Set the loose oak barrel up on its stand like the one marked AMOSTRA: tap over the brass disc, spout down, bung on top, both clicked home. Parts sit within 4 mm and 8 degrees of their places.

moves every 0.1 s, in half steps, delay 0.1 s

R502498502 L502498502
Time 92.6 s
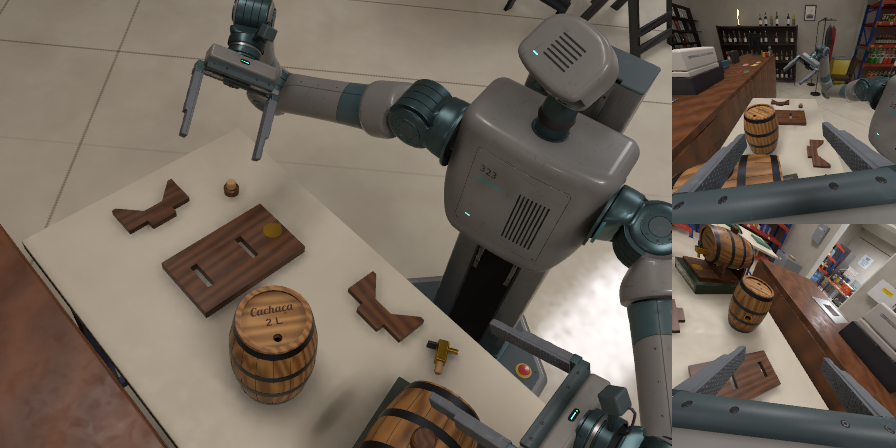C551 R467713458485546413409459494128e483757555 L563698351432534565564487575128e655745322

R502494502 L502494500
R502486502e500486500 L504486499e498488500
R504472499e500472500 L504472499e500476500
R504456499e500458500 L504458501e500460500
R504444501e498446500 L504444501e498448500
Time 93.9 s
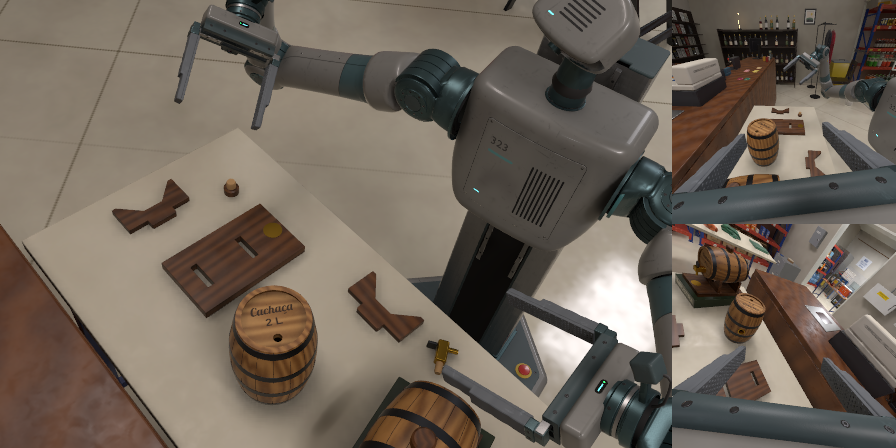C551 R466691458485546413409459494128e483734555 L563676351432534565564486575128e655722322

R504444501e500446500 L502444502e498448500
R504442501e500444500 L502444502e498446500
R504442501e500444500 L504444501e498446500
R504442501e500444500 L504444501e500446500
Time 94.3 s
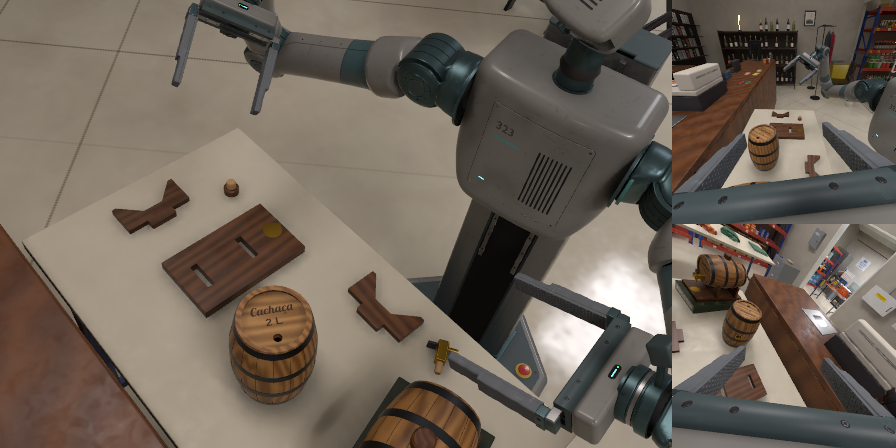C551 R466682458485546413409459494128e483725555 L563667351432534565564486575128e655713322

R504444501e500446500 L504444501e500446500
R504446499e502448500 L504448501e500448500
R502454500e506456499 L504454501e503454504
R502468500e506468499 L504468499e503468504
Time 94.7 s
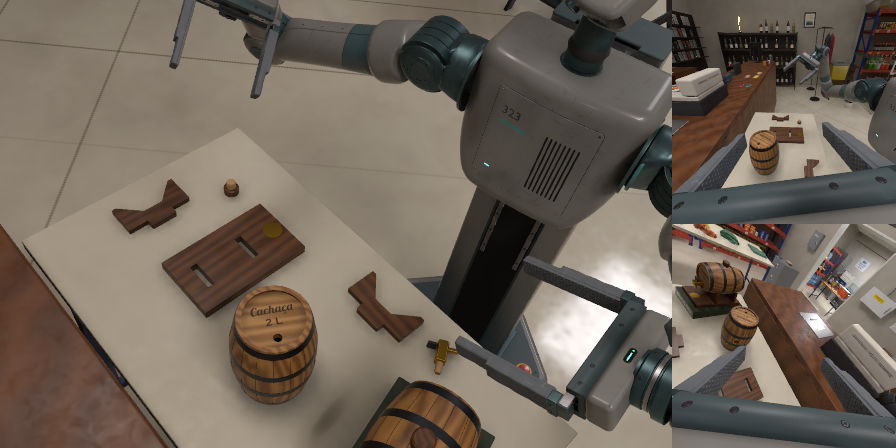C551 R467673458485546413409459494128e483716555 L563658351432534565564486575128e655704322

hold
hold
hold
L502496502
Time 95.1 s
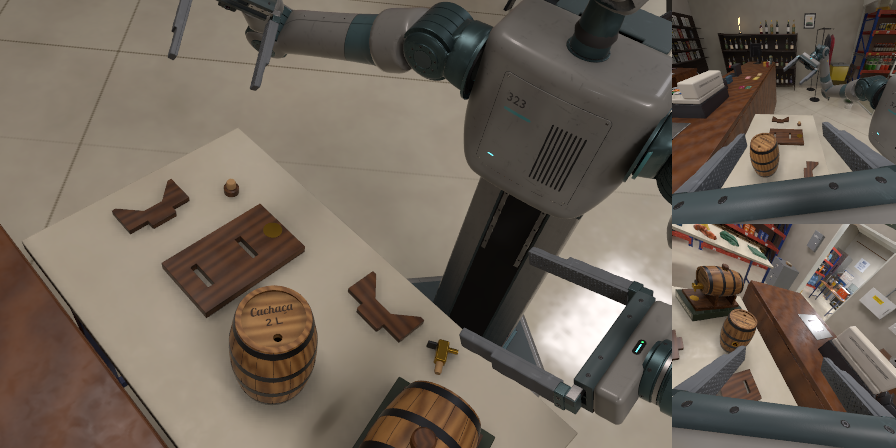C551 R466670458485546413409459494128e484715555 L563656351432534565564486575128e656702323

hold
hold
R504496501
R504496501 B497497500
B490489500
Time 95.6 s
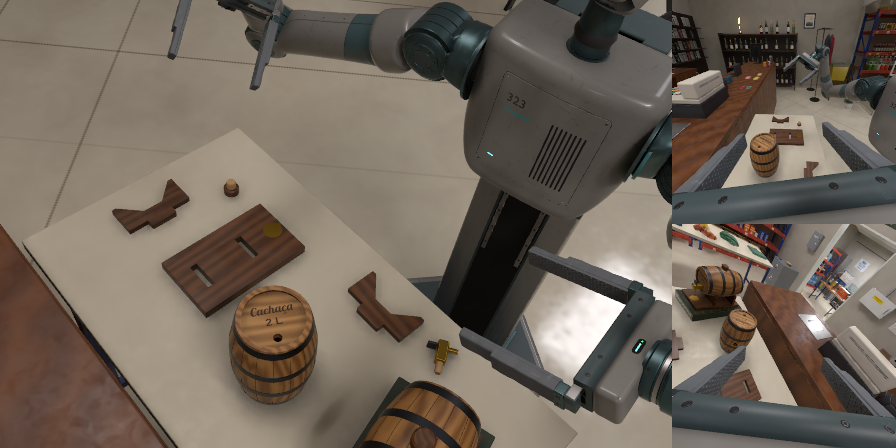C551 R466670458485546413409459494128e483715555 L563655351432534565564486575128e655702323

B481479500
B472469500
B465461500
B460455500
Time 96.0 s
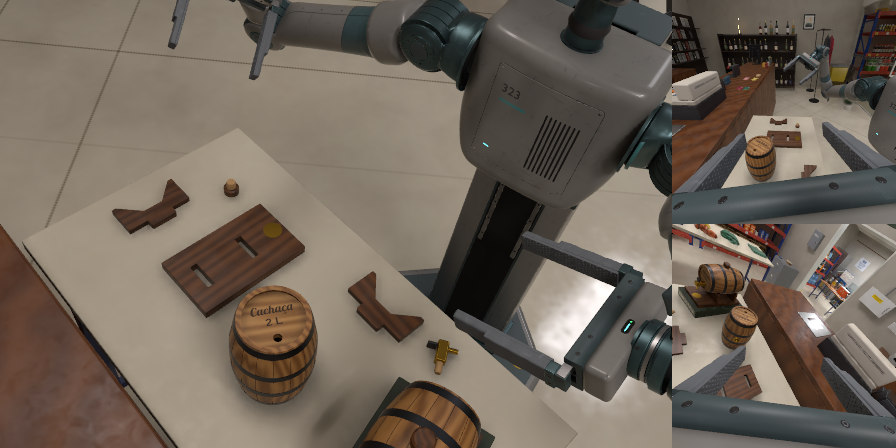C551 R464670470485547413409459494128e480715570 L561656363432534565564486575128e652702338

B457452500
B457451500
B458453500
B462457500
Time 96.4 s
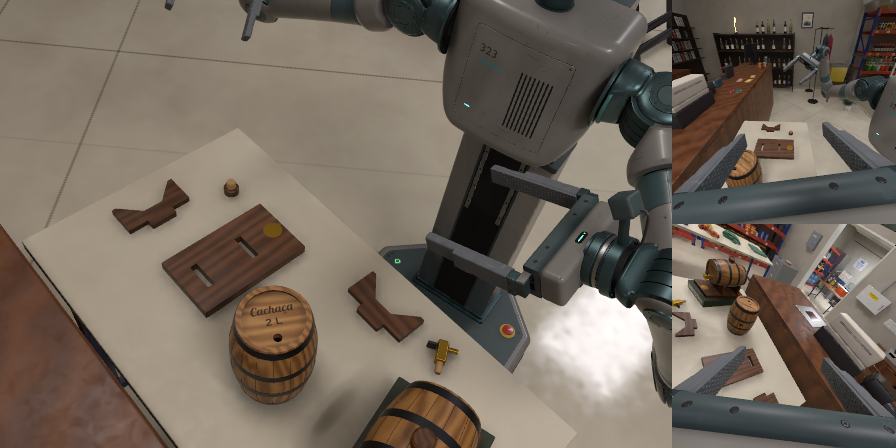C551 R458670497485546412409459494128e474715597 L554655390432534565564487575128e646702364

B467463500
B474470500
B482480500
B491490500
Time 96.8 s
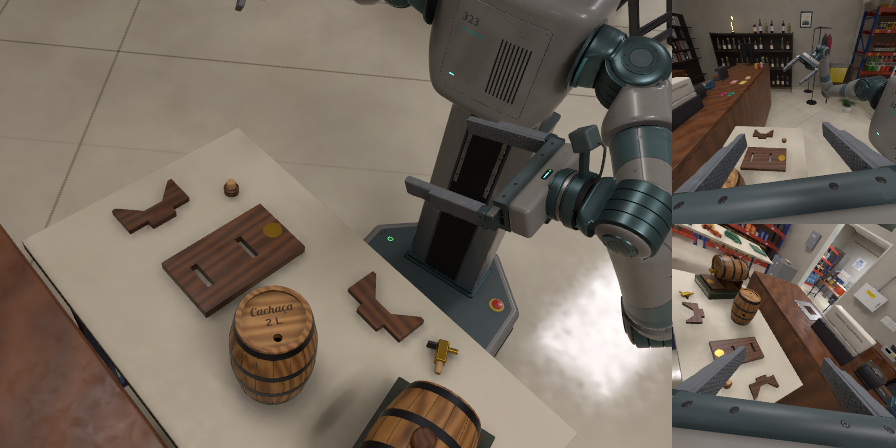C551 R453670517485546412409459494128e470714613 L550655410432534564564487575128e642702381

hold
hold
hold
hold
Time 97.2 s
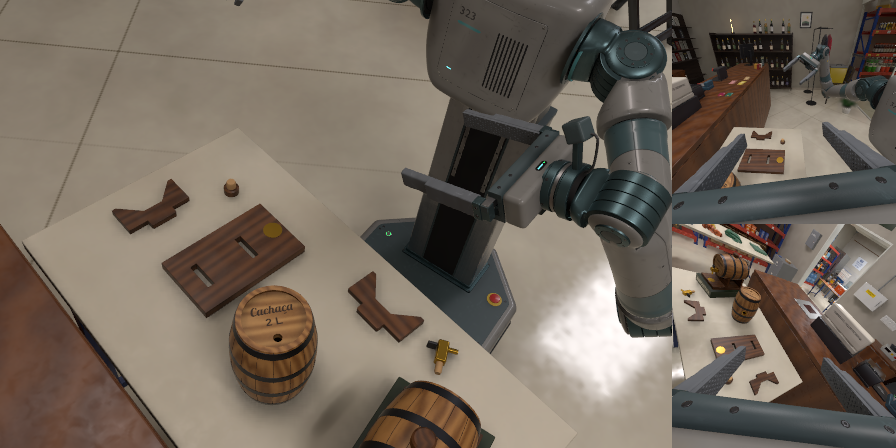C551 R453670517485547413409459494128e470714614 L550656410432534565564486575128e642702382

hold
hold
hold
hold
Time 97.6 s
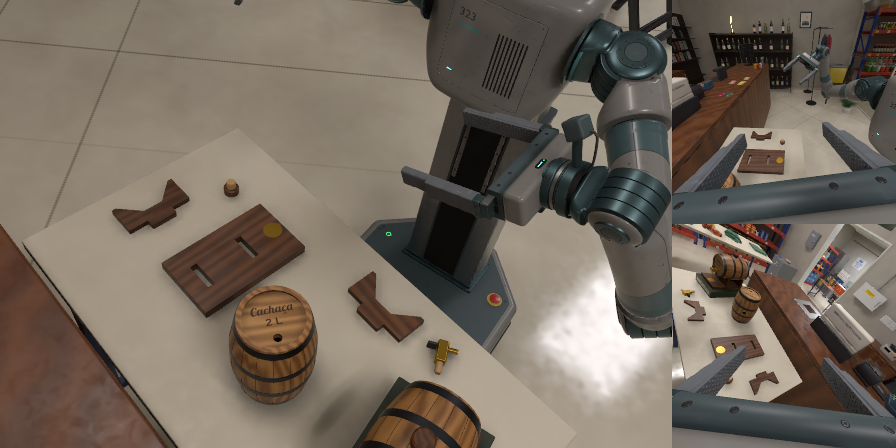C551 R453670518485546412409459494128e470715614 L549655411432534565564486575128e642702382

hold
hold
hold
R505504495500496502495 L502508502496502499492
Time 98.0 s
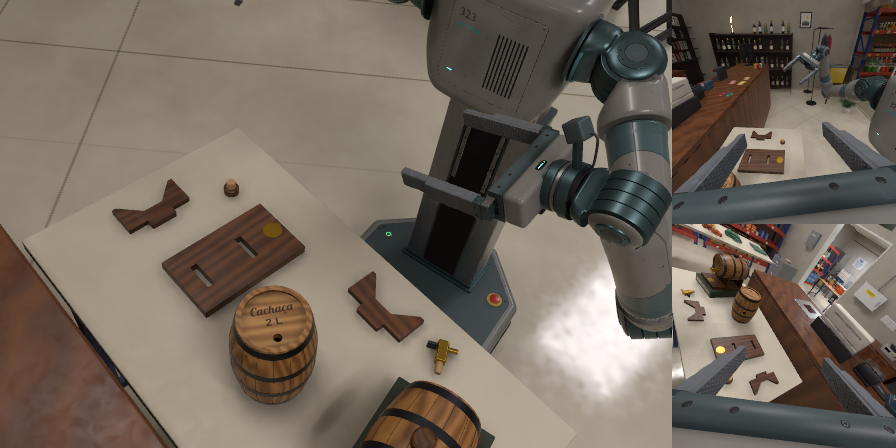C551 R453670518485546413409459494128e470715614 L550655411432534565564486575128e642702382

R509514484498490502472 L502522502491504496461
R516536463497476507500 L502554500480508489500
R522560439496462509460 L502588500471512483479
R530584417494448513460 L500622500464514480500
